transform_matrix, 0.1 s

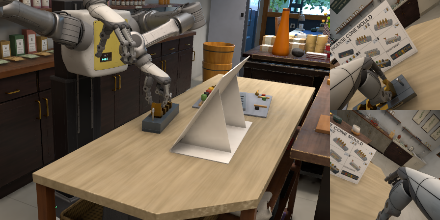R 561 -451 1144, 0 0 -100, 100 0 0, 104, tips 9 -10 133, 25 112 135, 6 113 135, -11 113 131. L 526 -189 936, 0 0 -100, -95 -32 0, 18, tips 15 -26 134, 17 -73 136, 7 -49 68, -11 -47 60. Base. Camera 1300 -1254 1337, -54 78 -31, 81 58 4
right matrix: -0.004 1.000 -0.002 0.561 1.000 0.004 0.000 -0.451 0.000 -0.002 -1.000 1.144; gripper: 0.104; thumb: 0.009 -0.010 0.133; index: 0.025 0.112 0.135; middle: 0.006 0.113 0.135; ring: -0.011 0.113 0.131
left matrix: 0.321 -0.947 -0.003 0.526 -0.947 -0.321 -0.001 -0.189 0.000 0.003 -1.000 0.936; gripper: 0.018; thumb: 0.015 -0.026 0.134; index: 0.017 -0.073 0.136; middle: 0.007 -0.049 0.068; ring: -0.011 -0.047 0.060
base: 0.000 0.000 0.000

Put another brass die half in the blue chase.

right middle: 0.007 0.113 0.135
left matrix: 0.330 -0.944 0.004 0.524 -0.944 -0.330 0.001 -0.188 0.001 -0.004 -1.000 0.932; gripper: 0.003; thumb: 0.016 -0.046 0.129; index: 0.019 -0.055 0.131; middle: 0.007 -0.048 0.068
